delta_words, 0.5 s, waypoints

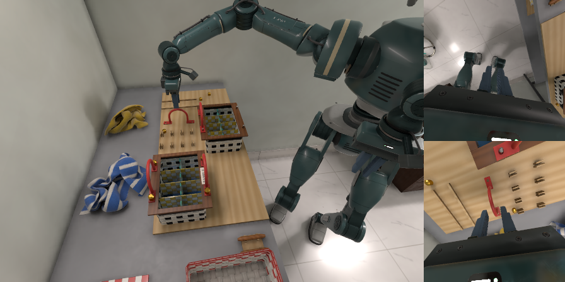R -146 493 702, 0 100 1, 2 1 -100, 28. L 375 411 301, 0 100 0, -86 0 52, 14. Base. Camera 614, 0 72 70, 100 0 0

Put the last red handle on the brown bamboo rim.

R left 2 down 36 away 3 ccw 3 L right 0 B500500500
